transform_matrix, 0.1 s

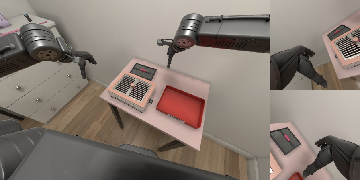R 565 -66 1007, 0 0 -100, 100 0 0, 81, tips 13 -10 103, 18 89 104, 3 90 105, -11 90 102, -24 88 86. L 410 294 1010, 0 0 -100, -100 0 0, 81, tips 13 10 103, 18 -89 104, 3 -90 105, -11 -90 102, -24 -88 86. Base. Camera 124 11 1326, 56 13 -82, 22 -98 0
right matrix: 0.000 1.000 -0.002 0.565 1.000 0.000 0.004 -0.066 0.004 -0.002 -1.000 1.007; gripper: 0.081; thumb: 0.013 -0.010 0.103; index: 0.018 0.089 0.104; middle: 0.003 0.090 0.105; ring: -0.011 0.090 0.102; little: -0.024 0.088 0.086
left matrix: 0.000 -1.000 -0.002 0.410 -1.000 0.000 0.003 0.294 -0.003 0.002 -1.000 1.010; gripper: 0.081; thumb: 0.013 0.010 0.103; index: 0.018 -0.089 0.104; middle: 0.003 -0.090 0.105; ring: -0.011 -0.090 0.102; little: -0.024 -0.088 0.086
base: 0.000 0.000 0.000

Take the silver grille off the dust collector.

right matrix: 0.000 1.000 -0.002 0.565 1.000 0.000 0.001 -0.063 0.001 -0.002 -1.000 1.007
left matrix: 0.000 -1.000 -0.002 0.410 -1.000 0.000 0.001 0.296 -0.001 0.002 -1.000 1.009
base: 0.000 0.034 -0.035
